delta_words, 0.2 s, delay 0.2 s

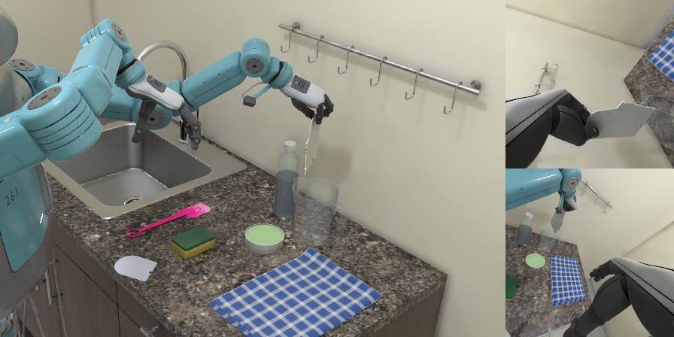R -151 561 1168, 0 100 0, 100 0 -7, 96, tips 15 -12 123, 21 106 124, 4 106 125. L 178 617 1430, 34 81 48, -88 10 46, 0, tips 14 -41 123, 20 -51 125, 2 -52 125. Camera 950, 2 47 88, 100 -4 0

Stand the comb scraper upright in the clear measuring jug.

R left 1 down 13 away 1 L right 0t504463478i499530482m503508496
